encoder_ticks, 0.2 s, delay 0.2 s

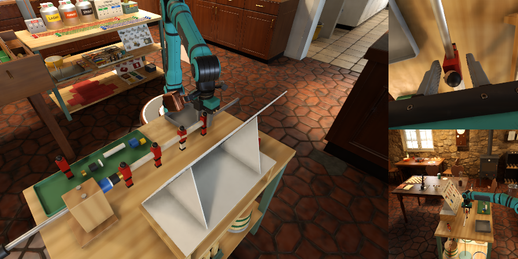R joints -17 10 92 0 78 61, 728 201 127, 0 0 -100, 70 71 0, 44. Base. Camera 1394 176 672, -75 -2 -66, -2 100 0
1858,2160,3090,2048,2939,2743,44,0,0,2048

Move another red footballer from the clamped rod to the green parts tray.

1857,2161,3090,2048,2939,2744,12,0,0,2048
